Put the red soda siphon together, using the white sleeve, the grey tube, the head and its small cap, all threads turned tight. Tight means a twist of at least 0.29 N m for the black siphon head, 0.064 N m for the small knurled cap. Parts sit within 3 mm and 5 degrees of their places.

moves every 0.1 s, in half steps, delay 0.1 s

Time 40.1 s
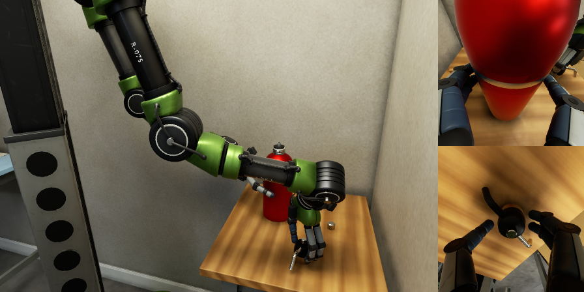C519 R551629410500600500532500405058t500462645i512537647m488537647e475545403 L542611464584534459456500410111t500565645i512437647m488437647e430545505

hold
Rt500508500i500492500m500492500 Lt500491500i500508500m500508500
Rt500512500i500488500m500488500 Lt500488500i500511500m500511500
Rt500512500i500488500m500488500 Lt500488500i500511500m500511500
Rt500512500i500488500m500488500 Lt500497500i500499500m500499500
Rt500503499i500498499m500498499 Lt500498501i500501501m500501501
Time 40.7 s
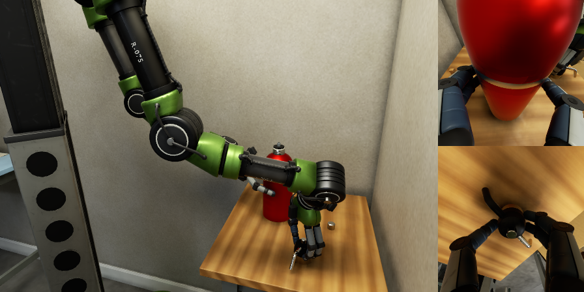C519 R551629410500600500532500405039t500471646i512528647m488527647e476545403 L543611464584534459456500410094t500554645i512444647m488444647e430545505

Rt500510497i500493498m500494498 Lt500490501i500507501m500507501
Rt500517494i500488496m500488496 Lt500479499i500517500m500517500
Rt500518494i500486496m500487496 Li500517500m500517500
Rt500519494i500484496m500485496 Lt500481499
Rt500518494 Li500516500m500516500
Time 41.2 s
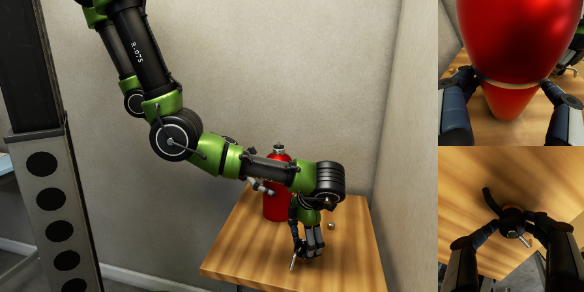C519 R551629410500600500532500405038t500473645i512528647m488528646e476545403 L543611464584534459456500410089t500552646i512446647m488446647e430545505

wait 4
L496498502
hold
hold
R496472502
R496444506
R490402520499504498500
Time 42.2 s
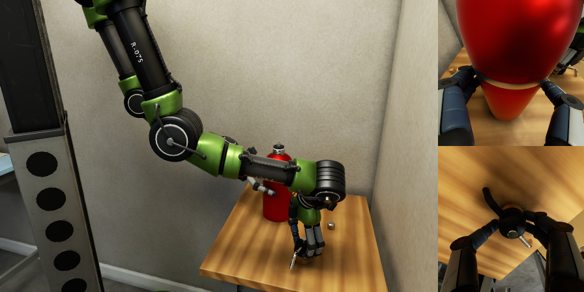C519 R551628410500600500532500405037t500473645i512528647m488528646e475545403 L543611464584534459456500410089t500552645i512446647m488446647e430545505

R481374538499506498500
R471354559499510498500
R466344572501510497500
R463340580501512497500
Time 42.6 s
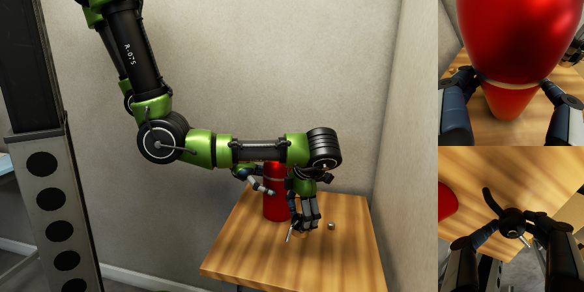C519 R548606418502600500528499404037t500473645i512528647m488528646e466547405 L543611464584534459456500410089t500552645i512446647m488446647e430545505

R462340583501514497500
R461342585501514497500
R463342589500514496500
R463348598502514495500
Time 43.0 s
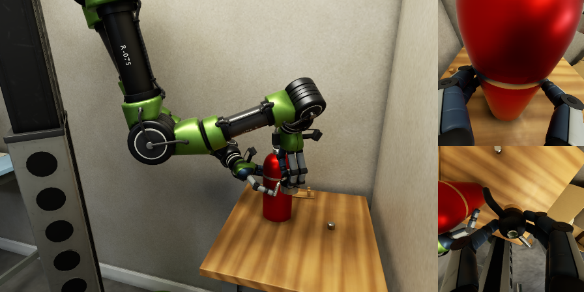C519 R544584429504600500521499402037t500473645i512528647m488528646e462548407 L543611464584534459456500410089t500552645i512446647m488446647e430545505

R468358609500512496500
R477384627501506502500
R486412638501498506500
R496444629500494509500
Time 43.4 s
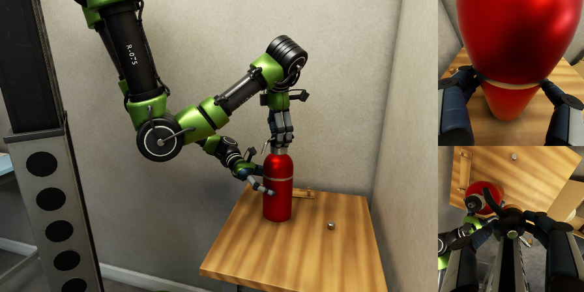C519 R539561449505600499516498401037t500473645i512528647m488528646e467547411 L542611464584534459456500410089t500552645i512446647m488446647e430545505

R500466606500492509500
R502484568
R500492536502496504500
hold
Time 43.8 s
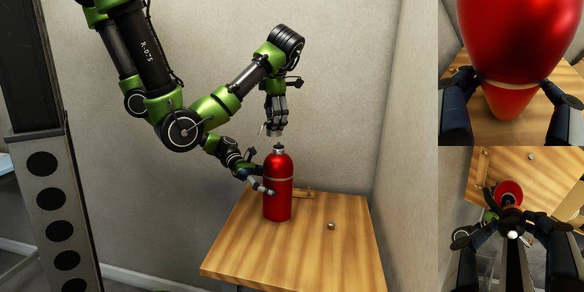C519 R540557462501600499519498402037t500473645i512528647m488528646e474545416 L543611464584534459456500410089t500552645i512446647m488446647e430545505

hold
R497498499
hold
hold
hold
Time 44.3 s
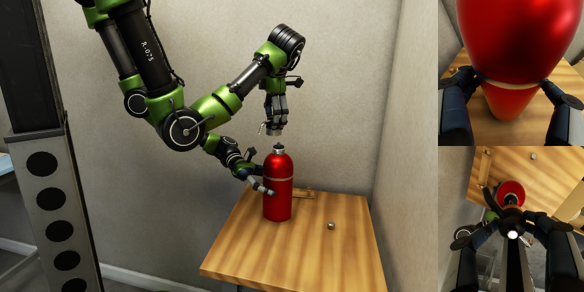C519 R540557463500600499520499402037t500473645i512528647m488528646e474545417 L543611464584534459456500410089t500552645i512446647m488446647e430545505

hold
R497498499
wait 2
R508510503
R518522505499500503500
R523534507
R520538506
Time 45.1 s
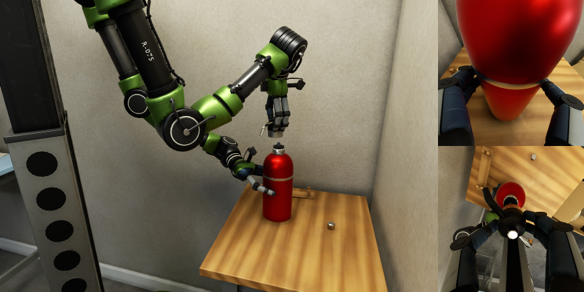C519 R541559463500600499520499402037t500473645i512528647m488528646e475545417 L542611464584534459456500410089t500552645i512446647m488446647e430545505

R512538503
R505536502
R500532500
R498528501
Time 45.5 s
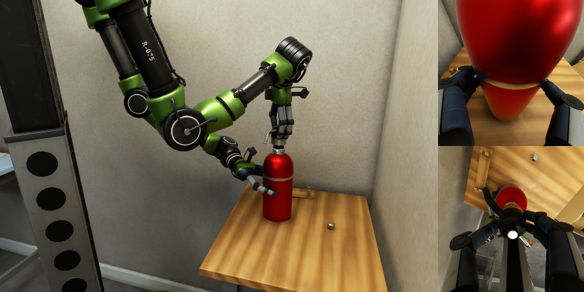C519 R544566464499600499520499402037t500473645i512528647m488528646e475545417 L542611464584534459456500410089t500552645i512446647m488446647e430545505

R496524502
R496518502
R496512500
R497504499
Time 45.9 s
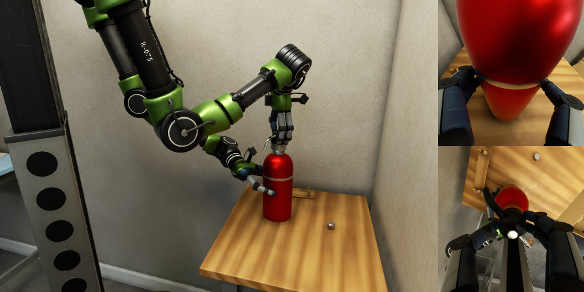C519 R544570464499600499520499402037t500473645i512528647m488528646e474545416 L542611464584534459456500410089t500552645i512446647m488446647e430545505

Rt500517495i500483495m500484496
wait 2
R498498501
R498500501
R498502501
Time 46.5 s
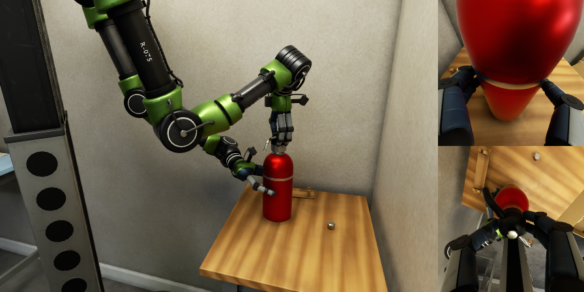C519 R544570464499600499520499402037t500473645i512528647m488527646e473545416 L542611464584534459456500410089t500552645i512446647m488446647e430545505

R498504501
R497504499500520500500
R496504500499556498500
R497504499497590499500
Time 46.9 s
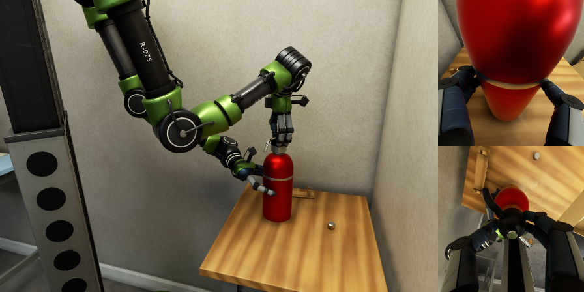C519 R544571464499600499516499401037t500473645i512527646m488527646e473545416 L542611464584534459456500410089t500552645i512446647m488446647e430545505

R497506499499612498500
R500504500499620498500
R499502498499624498500
R500502500499604498500
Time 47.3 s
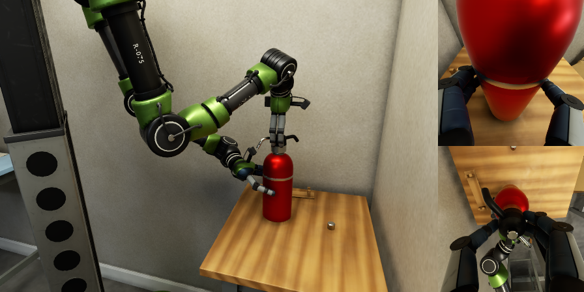C519 R544571464499600499459498409037t500473645i512527646m488527646e466547414 L542611464584534459456500410089t500552645i512446647m488446647e430545505

R498500501501568497500
hold
hold
R497502499
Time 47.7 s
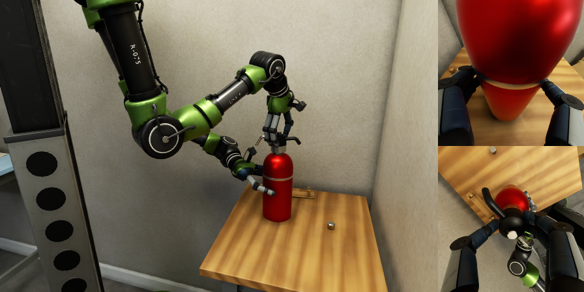C519 R544571464499600499428499431037t500473645i512527646m488527646e462548413 L542611464584534459456500410089t500552645i512446647m488446647e430545505

hold
R499500498t500513497i500488497m500488497
R500494491500496500500t500504499i500496499m500496499
R501486479499488498500t500499500i500501500m500501500
R502482463499478498500t500498500i500502500m500502500
R502480450499468498500t500498500i500504500m500504500
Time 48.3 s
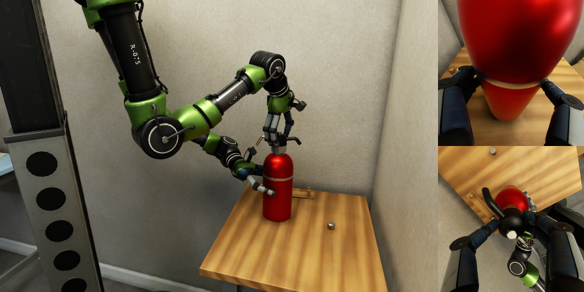C519 R544571463499600499429499430039t500471645i512528646m488528647e462548413 L543610464584534459456500410089t500552645i512446647m488446647e430545505

R502484448500468500500t500498499i500505500m500505500
R498490450500470500500t500490499i500512500m500512500
R498496445t500480499i500519500m500519500
R497498435t500471498i500525500m500525500
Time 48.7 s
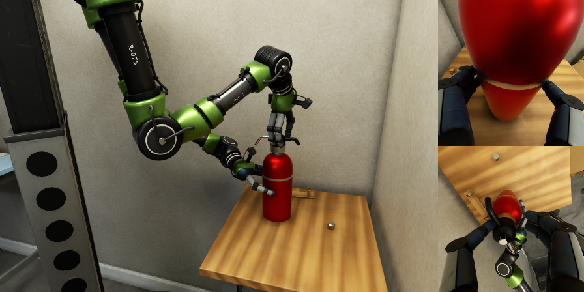C519 R545568456500600499441499419053t500463645i512533646m488533647e462548411 L542610464584534459456501410089t500552645i512447647m488447647e430545505

R488500428t500468497i500525500m500524500
R471500430t500474496m500517500
R451500439t500483497
R436500455t500493499
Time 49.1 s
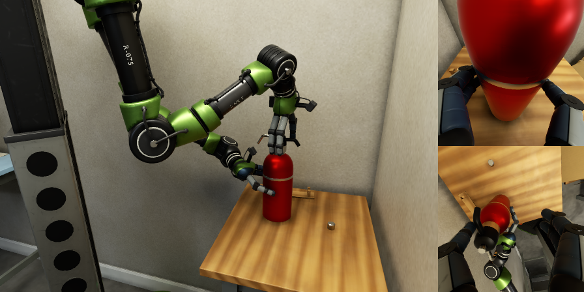C519 R543568444500600500445500417121t500424642i512562647m488562647e456548408 L542611464584534459456500410089t500552645i512447647m488447647e430545505

R425498478t500501501
R421500503t500507503
R426500527t500510504
R436502547t500511504
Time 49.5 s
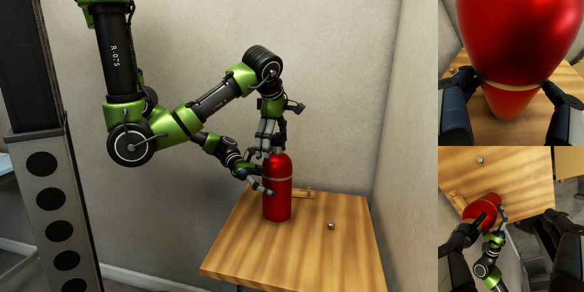C519 R534568440501600500444500417126t500420641i512563647m488563647e448549406 L542610464584534459456500410089t500552645i512446647m488447647e430545505

R455502564t500510503
R474504575t500508502
R501500575t500506501
R521500572t500504501
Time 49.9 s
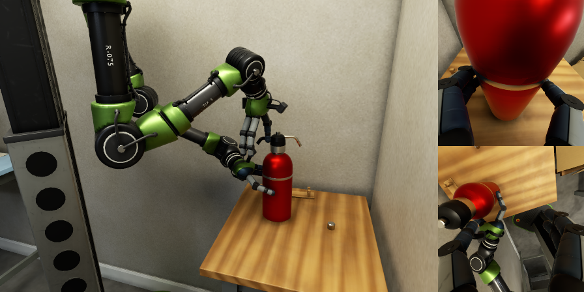C519 R526569448500600499444499417112t500434646i512563647m488563647e444548403 L542611464584534459456500410089t500552645i512446647m488446647e430545505

R542498560t500502500
R558498547t500499500
R569498524t500497499
R574498502t500496499
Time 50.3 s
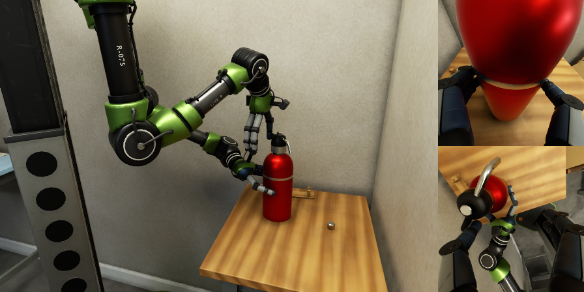C519 R532569459500600499445499417107t500439647i512563647m488563647e455549409 L543611464584534459456500410089t500552645i512446647m488446647e430545505

R568498476t500496498
R559498456t500496499 L496498500
R541500438t500496499
R522500427t500497499
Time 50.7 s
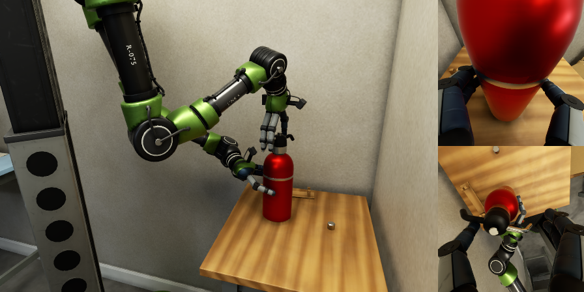C519 R542569457500600499445499417110t500436645i512563647m488563647e460548411 L543611464584534459456500410089t500552645i512446647m488446647e430545505

R498500423
R475498425
R453498439
R437500453t500502501
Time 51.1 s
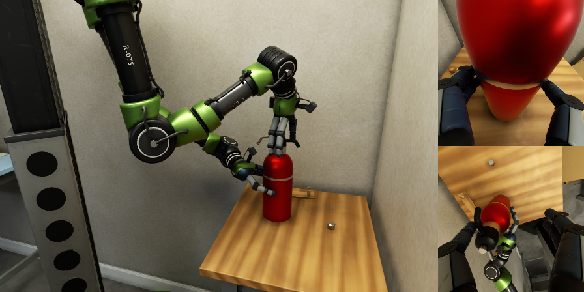C519 R544569446500600500445500417114t500432644i512563647m488563647e459548409 L542611464584534459456500410089t500552645i512446647m488446647e430545505

R427500478t500503501
R421500498t500504502
R425500523t500505502
R434500543
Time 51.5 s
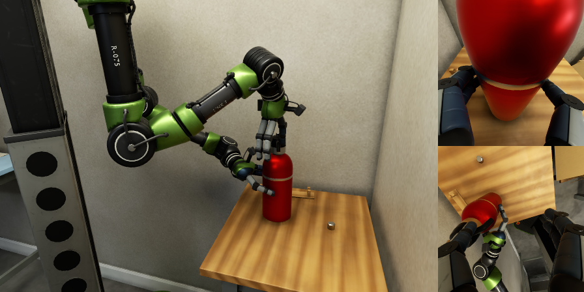C519 R534569440500600500445500417114t500432644i512563647m488563647e448549406 L542611464584534459456500410089t500552645i512446647m488446647e430545505

R454502560t500504501
R472502571
R496500575
R518500574
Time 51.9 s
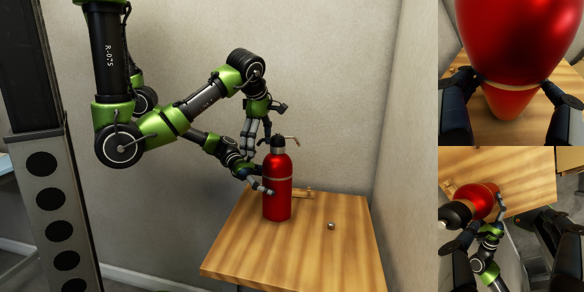C519 R526570449500600499444499417108t500438646i512563647m488563647e444548403 L542610464584534459456500410089t500552645i512446647m488446647e430545505

R539498563
R555500549t500497499
R568498525t500496499
R573498505t500495499
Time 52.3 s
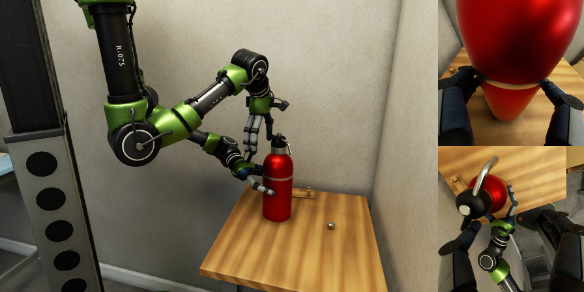C519 R530570458500600499445499417107t500439647i512563647m488563647e451549407 L542611464584534459456500410089t500552645i512446647m488446647e430545505

R570498479t500496499
R562498459t500496499
R544498439t500497499
R525498428t500498499
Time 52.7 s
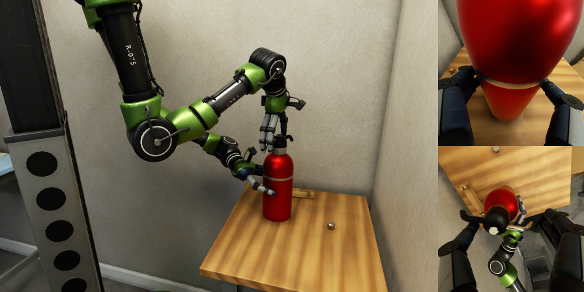C519 R542570457500600499445499417111t500435646i512563647m488563647e460548411 L543610464584534459456500410089t500552645i512446647m488446647e430545505

R501500424
R478500426
R456500437t500502500
R439500452
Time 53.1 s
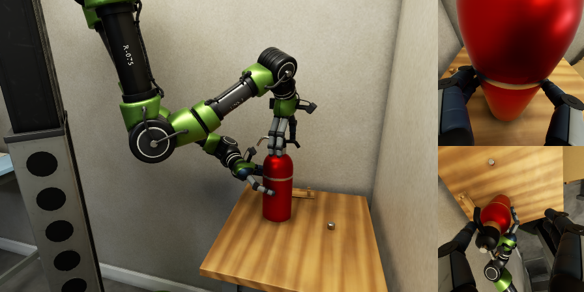C519 R544570446500600500445500417114t500432644i512563647m488563647e459548409 L542611464584534459456500410089t500552645i512446647m488446647e430545505

R427500473t500504501
R423500493
R435500507t500504502
R451500513t500504502
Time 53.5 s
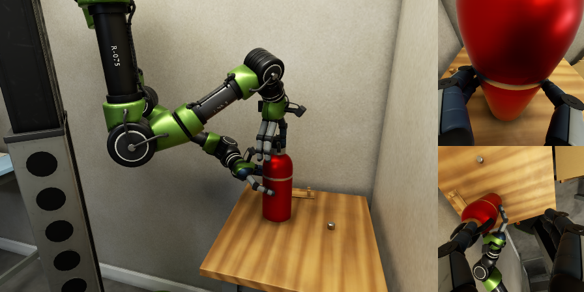C519 R533570440500600499445500417113t500433644i512563647m488563647e445549405 L542611464584534459456500410089t500552645i512446647m488446647e430545505

R470498512
Rt500503501
hold
hold
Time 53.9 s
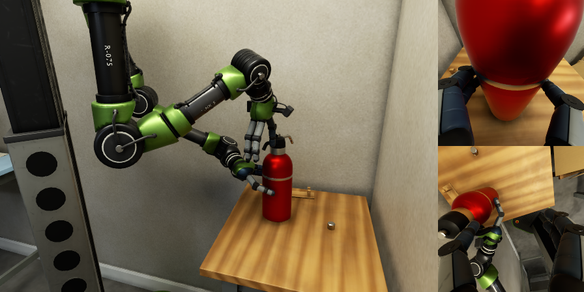C519 R528570442500600499444499417110t500436646i512563647m488563647e443548404 L542611464584534459456500410089t500552645i512446647m488446647e430545505

hold
R495480504500490500500t500507500i500492500m500493500
R494464512500476500500t500510499i500488500m500490499
R500462531500444500500t500510499m500490499
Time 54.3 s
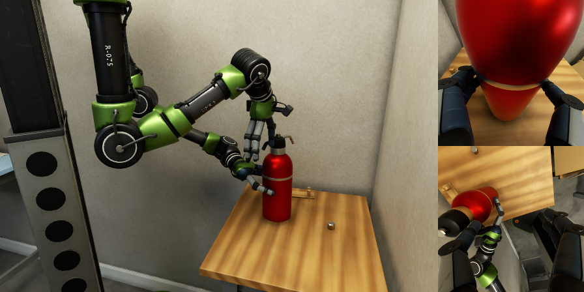C519 R528568442500600499448499415098t500442646i512557647m488558647e444548404 L542610464584534459456500410089t500552645i512446647m488446647e430545505

R509476551500414500500t500510500i500489500m500489500
R534490575501394502500t500511500i500488500m500488500
R560498591501388502500t500506500i500495500m500494500
R581508594501398502500t500505500i500497500m500496500
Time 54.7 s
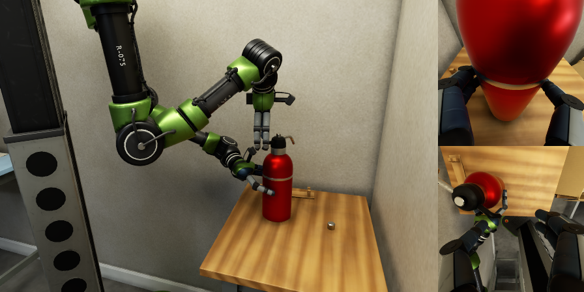C519 R532565452500600499495499400074t500454646i512545647m488545647e459548409 L542611464584534459456500410089t500552645i512446647m488446647e430545505

R584518586501412502500i500497500m500497500
R562536559503442501500t500504500i500495500m500495500
R534546533502468499500t500502500i500499500m500498500
R510540511502488499500t500510499i500493500m500493500
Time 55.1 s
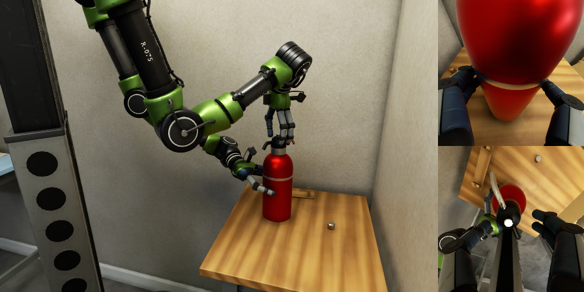C519 R543569463499600499532499405068t500457646i512542647m488543647e474545416 L542611464584534459456500410089t500552645i512446647m488446647e430545505

Rt500502500i500498500m500498500
Rt500506499i500494499m500494499
Rt500497500i500501500m500501500
Rm500501500
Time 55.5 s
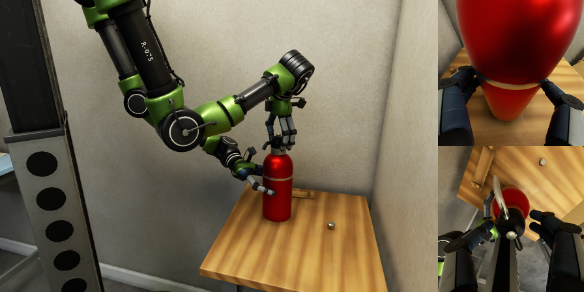C519 R544573464500600499535500406059t500462645i512538646m488538646e474545416 L542611464584534459456500410089t500552645i512446647m488446647e430545505

hold
R497500499500502500500t500510500i500491500m500491500
R497498499500506500500t500512500i500488500m500488500
R497498499500510500500t500512500i500488500m500488500
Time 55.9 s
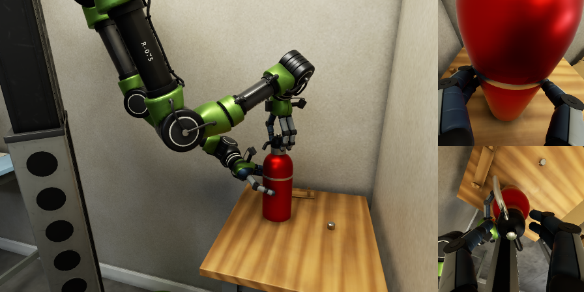C519 R544573464500600499535500406055t500464646i512536647m488536647e474545416 L542611464584534459456500410089t500552645i512446647m488446647e430545505

R498498501500512500500t500512500i500488500m500488500
R498498501500522500500t500501500i500499500m500499500
R500498500499542498500t500509497i500495498m500495498
R499500498499558498500t500518493i500488496m500488496
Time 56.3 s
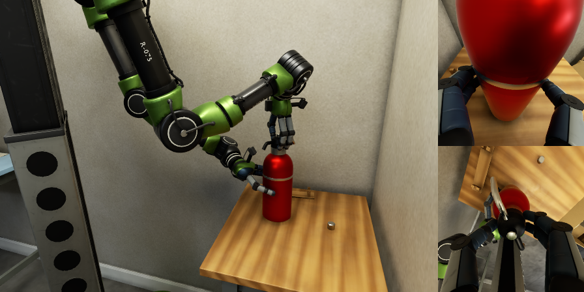C519 R544573464500600499527500404041t500470646i512528647m488529647e474545416 L542611464584534459456500410089t500552645i512446647m488446647e430545505

R497500499499566498500t500524491i500483495m500482495
R497498499502562499500m500482495
R498498501502556499500t500523492i500483495m500480494
R498498501502550499500
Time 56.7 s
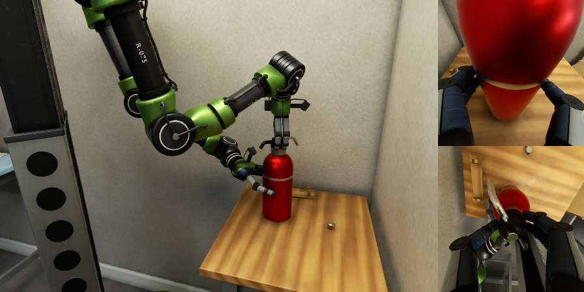C519 R544573464500600499494499400038t500473644i512527646m488529646e469546414 L542611464584534459456500410089t500552645i512446647m488446647e430545505

R498498501499546498500
R497498499499542498500
R497498499502532499500
R497496499502524499500
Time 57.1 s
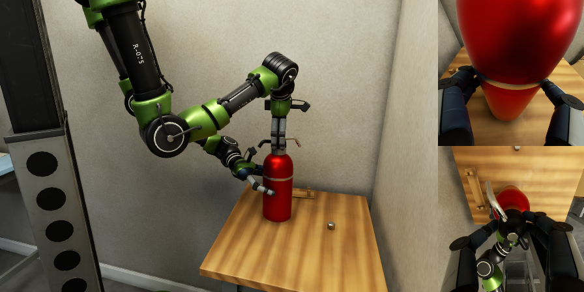C519 R544574464500600499468499405037t500473645i512526646m488529646e465547413 L542611464584534458455500411089t500552645i512446647m488446647e430545505

R498498501500492500500 L498498501500500500500
R498498501
hold
hold
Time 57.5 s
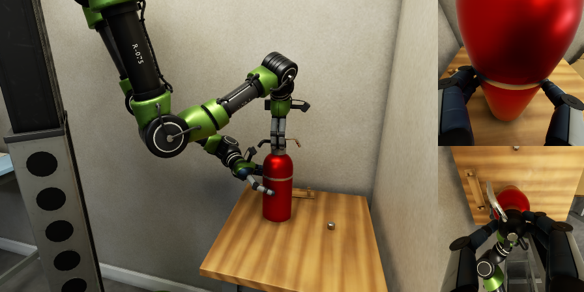C519 R544574464500600499471499404037t500473645i512526646m488528646e466547413 L542611464583534457454500411089t500552645i512446647m488446647e431544505

L497498499
Rt500512497i500492498m500490498 Lt500490500i500508500m500508500
R497496499t500501500i500499500m500499500 Lt500501500i500501500m500501500
Rt500498500i500501500m500501500 Lt500502500i500499500m500499500
R497496499t500497500i500503500m500503500 Lt500503500i500497500m500497500
R496484500t500497500i500504500m500504500 Lt500503500i500496500m500496500
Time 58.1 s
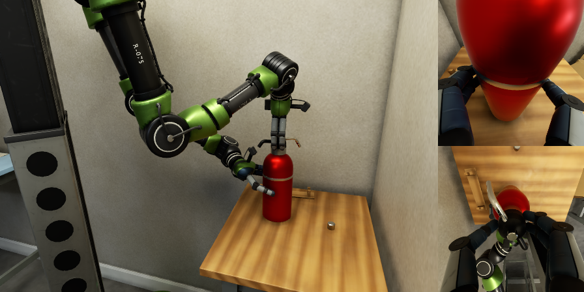C519 R544573464500600499472499404042t500470645i512528646m488530647e466547413 L542611464584534458455500411093t500554645i512444647m488444647e431545505

R496462500t500494500i500508500m500506500 L496498500t500509500i500492500m500492500
R511440499500488496500t500494500m500504500 L487494506t500517500i500486500m500486500
R537428498504466489500m500503500 L471488514t500514500i500489500m500489500
R569440491512454483500 L450480524
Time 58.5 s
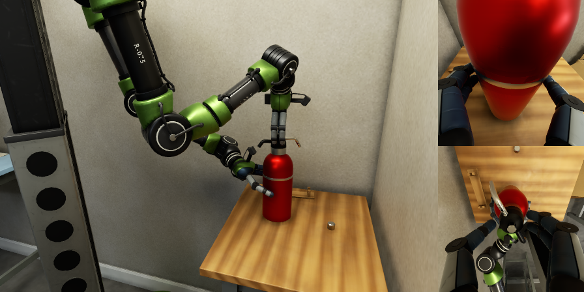C519 R545568464501600499474499403053t500465645i512535646m488535647e467547414 L542610464584534458455500411116t500566645i512434647m488434647e430545505

R600468483525456479500 L430470534
R610508471534484483500 L415462550502494504500
R603546461541526493500 L408454567503486512500
R586578452539562508500 L405448584506478522500
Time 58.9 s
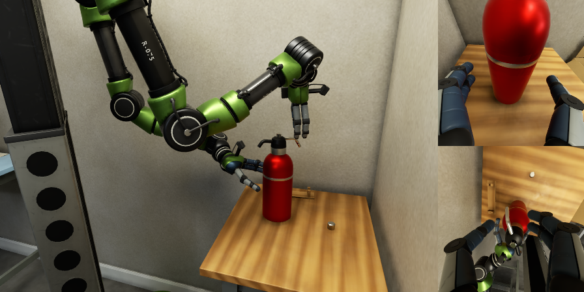C519 R562565461510598515491516402055t500464645i512536646m488536647e478544414 L530605472584537460457500410124t500571645i512430647m488430647e411548506

R566604448531584518500 L405444597508468530500
R552624446518588523500 L408442604510462535500
R541642447502582523500 L414444606511458537500
R536652451486568522500 L424448596509460533500
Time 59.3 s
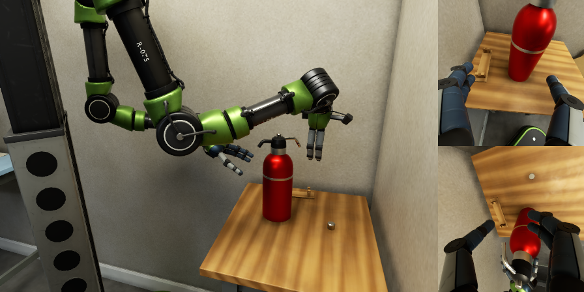C519 R572582453507597524448525418055t500464645i512536646m488536647e475545410 L515597488582553477474498403124t500571645i512430647m488430647e391548504

R535660457471548518500 L440460578509468527500
R535660463465532515500 L459472553507478519500
R535658467467522509500
R533638473474516506500 L490494511503494505500
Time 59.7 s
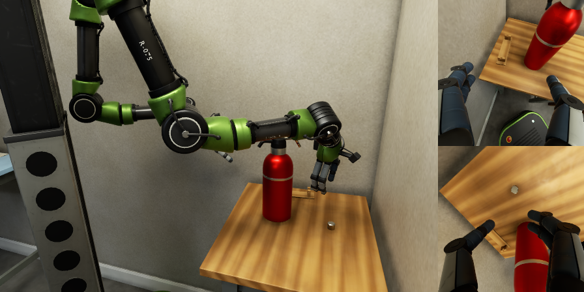C519 R578608446501600508429507430055t500464645i512536646m488536647e481543412 L507592498576564491488500401124t500571645i512430647m488430647e383546501

R526610476481512502500
R516574483489508501500 L498498501500498500500
R506540490
R500516496497502499500
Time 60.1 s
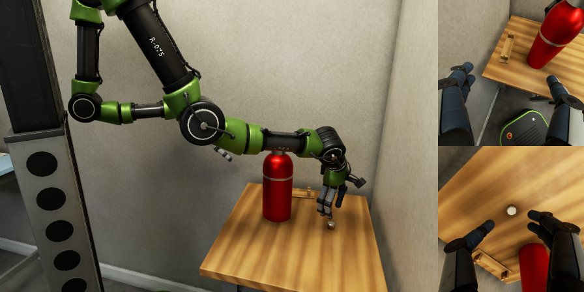C519 R582622443500600501426500433055t500464645i512536646m488536647e488540414 L507592499576565492490500401124t500571645i512430647m488430647e382546501

hold
hold
hold
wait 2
R501498502 L499500498
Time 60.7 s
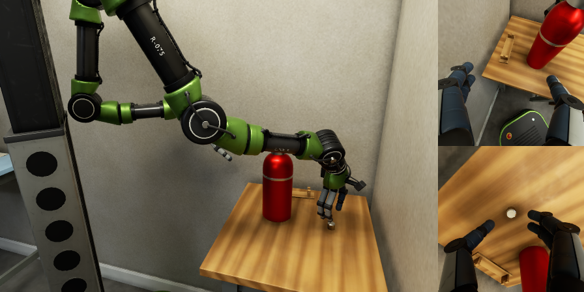C519 R582623442500600500425500434055t500464645i512536646m488536647e489540414 L507592499576564492490500401124t500571645i512430647m488430647e382546501

hold
hold
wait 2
R497512499t500508500i500492500m500492500
R497526499t500502500i500499500m500498500
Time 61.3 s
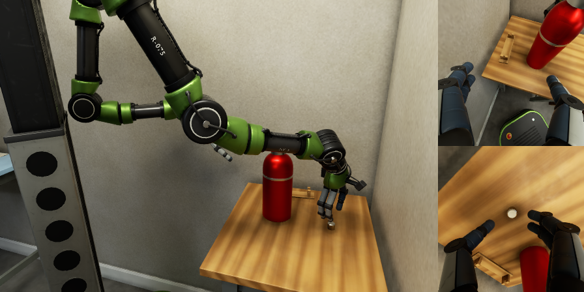C519 R583623443500600500425500434055t500464645i512536646m488536647e489540414 L507592499576564492490500401124t500571645i512430647m488430647e382546501

R497540499t500509499i500493499m500493499
R497546499t500504500i500495500m500495500
R498544501
R498540501t500503501i500496501m500496501
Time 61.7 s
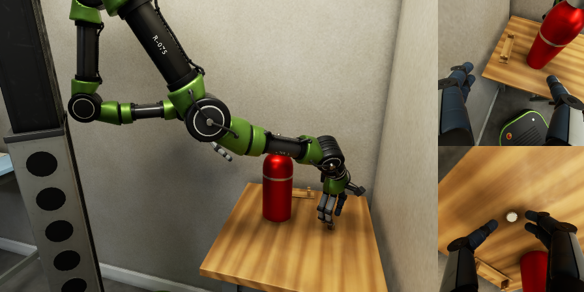C519 R583629443500600500425500434041t500471645i512529646m488529646e493538415 L507592499576564492490500401124t500571645i512430647m488430647e382546501

R497526499t500503501i500496500m500496500
R497514499t500507499i500494499m500494499
Rt500502500i500497500m500498500
Rt500507498i500495499m500494499
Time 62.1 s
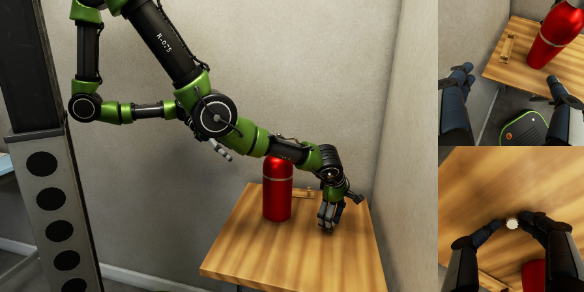C519 R583634443500600500425500433033t500474645i512525646m488525647e495537415 L507592499576564492490500401124t500571645i512430647m488430647e382546501

Rt500498501i500501501m500501501
Rm500501500
Rt500505501i500493500m500494500
Rt500511500i500488500m500488500
Rt500507500i500494500m500494500
